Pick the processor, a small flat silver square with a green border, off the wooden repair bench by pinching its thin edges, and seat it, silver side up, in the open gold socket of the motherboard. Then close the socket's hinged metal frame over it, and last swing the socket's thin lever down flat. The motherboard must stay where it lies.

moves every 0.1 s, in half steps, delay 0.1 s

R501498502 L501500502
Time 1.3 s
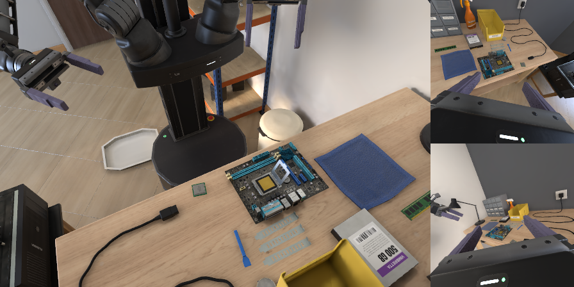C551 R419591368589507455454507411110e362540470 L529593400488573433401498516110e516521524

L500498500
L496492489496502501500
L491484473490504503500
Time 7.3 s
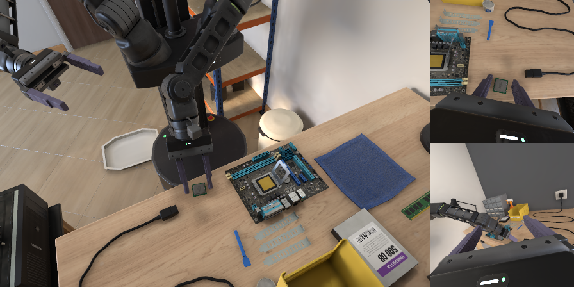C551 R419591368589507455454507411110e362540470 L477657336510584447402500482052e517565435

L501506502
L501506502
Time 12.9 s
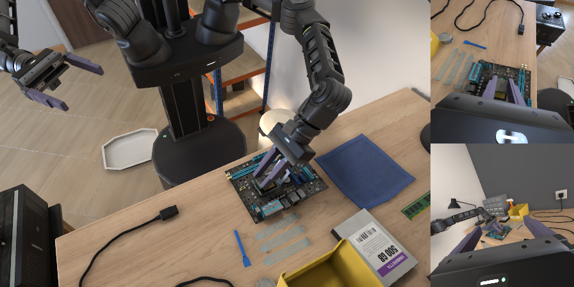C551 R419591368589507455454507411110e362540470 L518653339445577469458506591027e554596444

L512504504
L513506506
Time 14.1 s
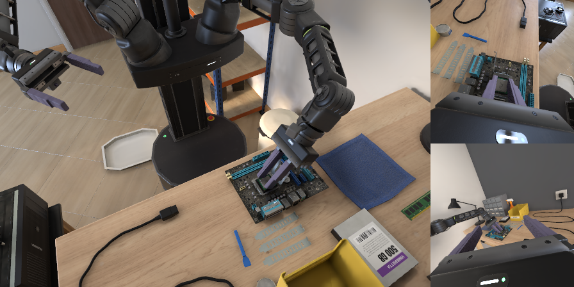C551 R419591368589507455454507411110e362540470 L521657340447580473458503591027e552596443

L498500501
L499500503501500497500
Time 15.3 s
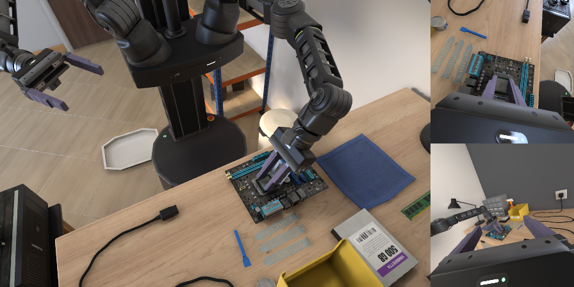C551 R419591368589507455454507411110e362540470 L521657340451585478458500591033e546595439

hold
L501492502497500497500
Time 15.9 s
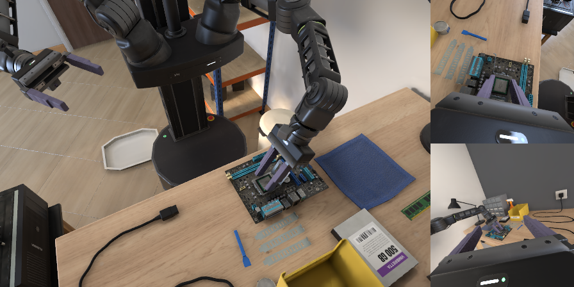C551 R419591368589507455454508411110e362540470 L521655340455585474458506591040e551592443

L493456517477500482500
L492464515483500487500
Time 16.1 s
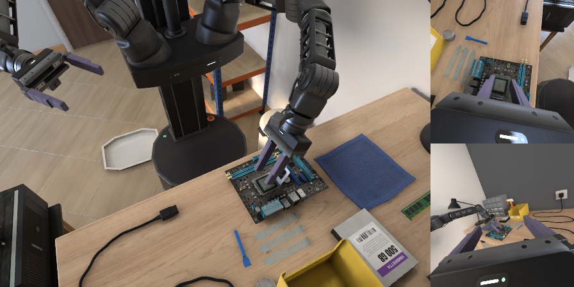C551 R419591368589507455454507411110e362540470 L520650341461586466459517590040e558586448

L495478510491500490500
L499490504
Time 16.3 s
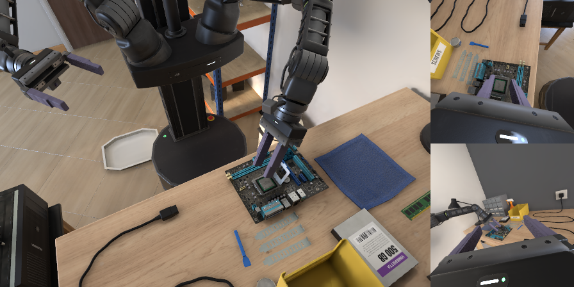C551 R419591368589507455454507411110e362540470 L519646343466585460460525588040e561581453

L501496502498500501500
hold
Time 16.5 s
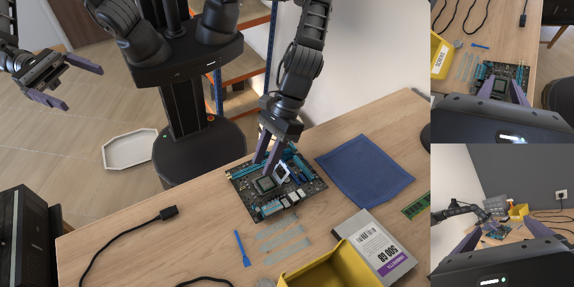C551 R419591368589507455454507411110e362540470 L519645343468585459460528588040e561580453

hold
hold
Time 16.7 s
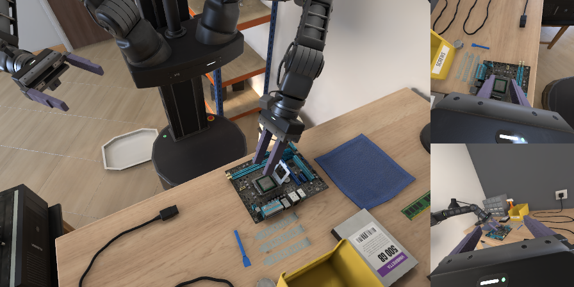C551 R419591368589507455454507411110e362540470 L519645343468585458460528587040e562580454

hold
L499498503
hold
L499500503
hold
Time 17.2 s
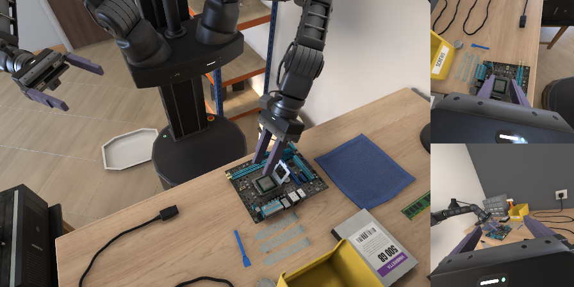C551 R419591368589507455454507411110e362540470 L519645343467585458460528587040e562580454

hold
hold
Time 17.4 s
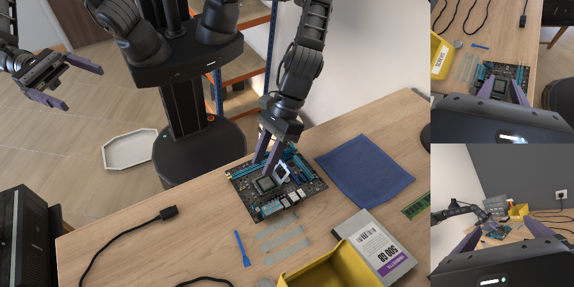C551 R419591368589507455454507411110e362540470 L519645343467585458460528587040e562580454

L533480512500500500460
L568466520
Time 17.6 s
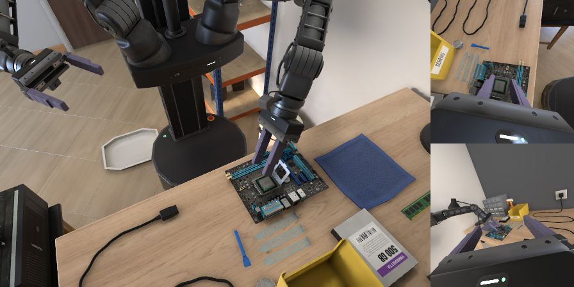C551 R419591368589507455454508411110e362540470 L519645344467585458461528588040e562580454

L575474524
L567492524
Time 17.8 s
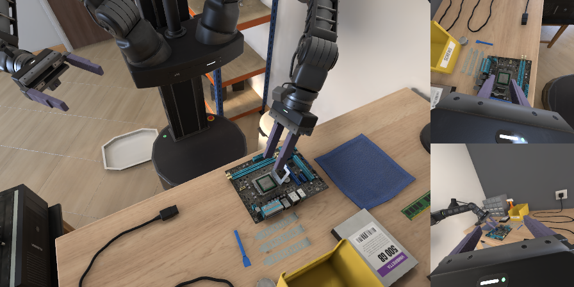C551 R419591368589507455454507411110e362540470 L528641346468585458460528587035e564579457

L556512522
L545528515
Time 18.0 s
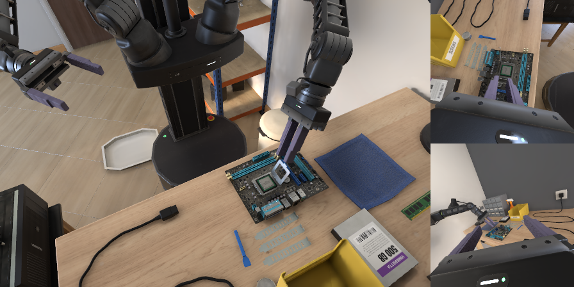C551 R419591368589507455454507411110e362540470 L535641348467585458460528587017e567579460

L525536506
L504532499
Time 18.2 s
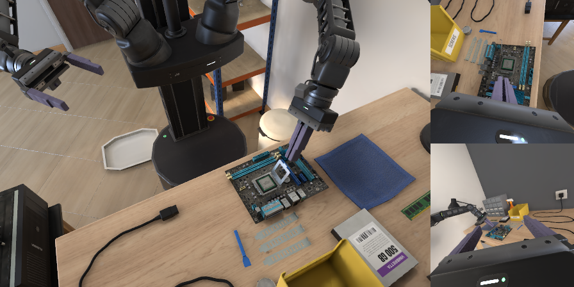C551 R419591368589507455454507411110e362540470 L540645349467585458460528587000e569581462

L485516492
L473498488
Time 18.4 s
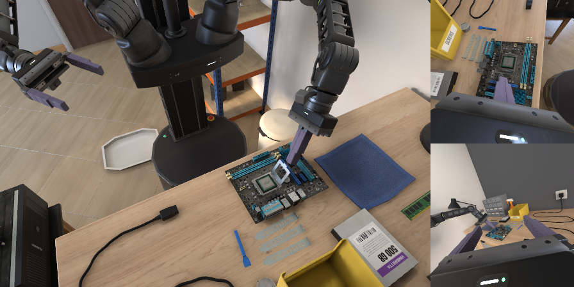C551 R419591368589507455454507411110e362540470 L539648348467585458460528588000e569583461

L466490486
L463492485
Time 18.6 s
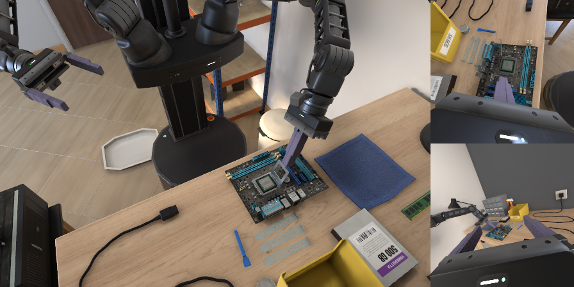C551 R419591368589507455454507411110e362540470 L536647347467585458460528588000e568583460

L466498486
L466504486
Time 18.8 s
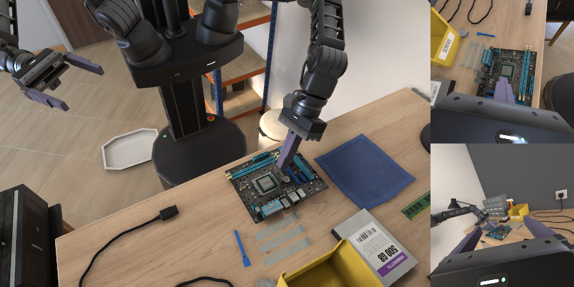C551 R419591368589507455454507411110e362540470 L532647345467585458460528588000e566583457

L468510487
L471514488
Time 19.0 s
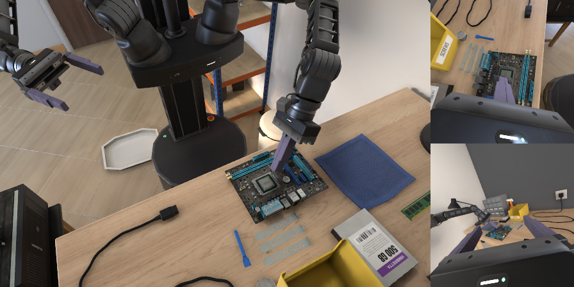C551 R419591368589507455454507411110e362540470 L528648343467585458460528588000e564583455

L470510487500500500500
L468506485
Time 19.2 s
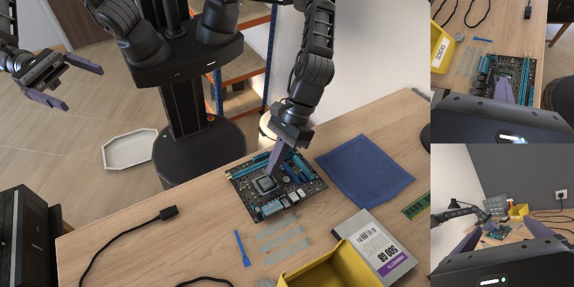C551 R419591368589507455454507411110e362540470 L524650342467585459460527588000e562584453

L464508487
L467512488
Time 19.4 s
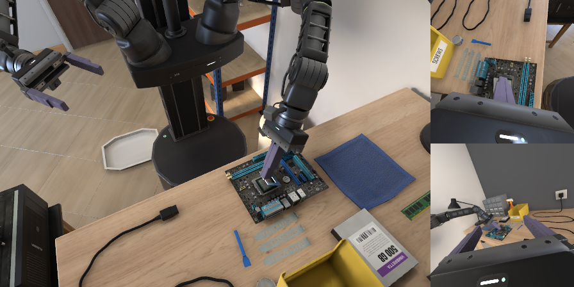C551 R419591368589507455454507411110e362540470 L521651340467585459460527588000e560584451

L478514490
L491518497
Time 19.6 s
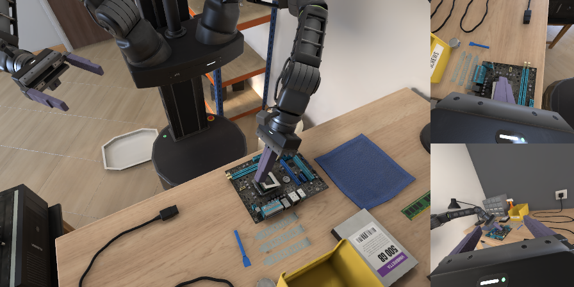C551 R419591368589507455454507411110e362540470 L517652338467585459460527588000e558585449

L496518501
L499512503
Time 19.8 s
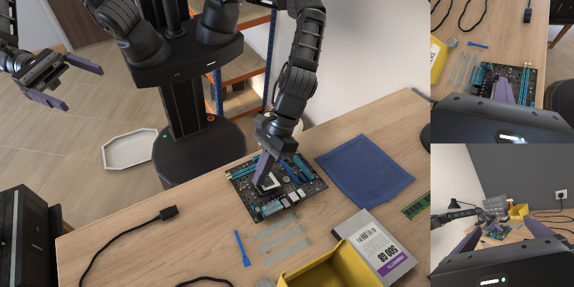C551 R419591368589507455454507411110e362540470 L516655338467585459460527588000e557586448

L501508502
L501504502
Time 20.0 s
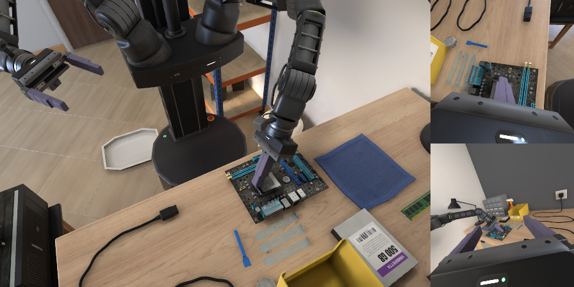C551 R419591368589507455454507411110e362540470 L516656338467585459460527588000e557587448

L496492501
L489480499
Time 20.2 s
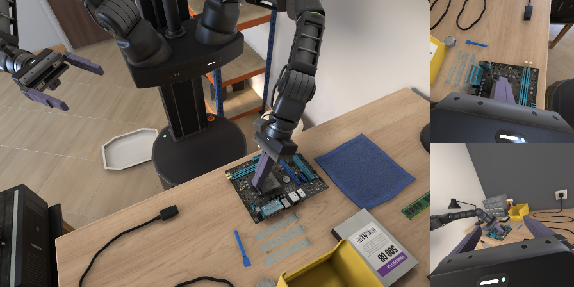C551 R419591368589507455454507411110e362540470 L516656338467585459460527588000e557587448

L474474492
L461474483
